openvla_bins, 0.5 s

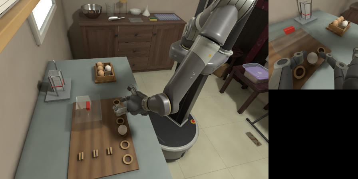R -74 74 798, -71 7 70, 56 -55 63, 39, tips 0 -32 176, 30 124 157, 0 30 178, -30 125 157. Base. Camera 676, 7 -74 -67

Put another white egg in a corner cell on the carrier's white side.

127 139 138 128 127 128 66 128 128 128 128 128 128 128 128 128 128 128 128 128 128 128
